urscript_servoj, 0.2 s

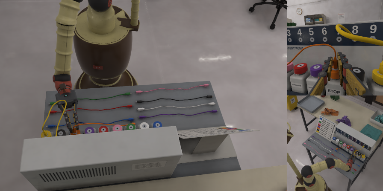R joints 13 4 81 68 138 70 17, 734 15 870, 90 44 1, 44 -90 2, 14. Torso joints 85. Base. Camera 1243 291 1904, -57 1 -82, -10 99 8
servoj([0.2294, 0.0725, 1.4084, 1.1926, 2.4066, 1.2249, 0.2907])
rq_move(228)
set_torso([0.085])
set_base([0.000, 0.000, 0.0000])

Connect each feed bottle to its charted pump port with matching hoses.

servoj([0.2294, 0.0861, 1.4124, 1.1901, 2.4046, 1.2169, 0.2858])
rq_move(255)
set_base([0.000, 0.000, 0.0002])
